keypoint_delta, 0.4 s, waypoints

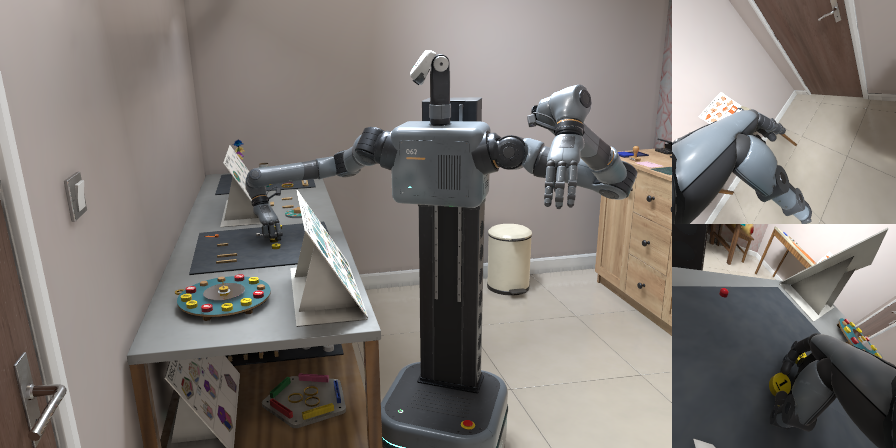R -272 722 2126, 0 100 0, 42 0 -91, 14, tips 17 24 108, 26 65 109, 6 44 75, -13 40 66. L 482 379 1338, 0 100 0, 40 0 92, 96, tips 17 13 122, 29 -106 123, 6 -107 125, -18 -107 121. Base. Camera 736, -2 30 95, 100 5 0

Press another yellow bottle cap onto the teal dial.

R495482487504501488492501513t500504499i500495498m500500497r500500498 L500500500 B500500500
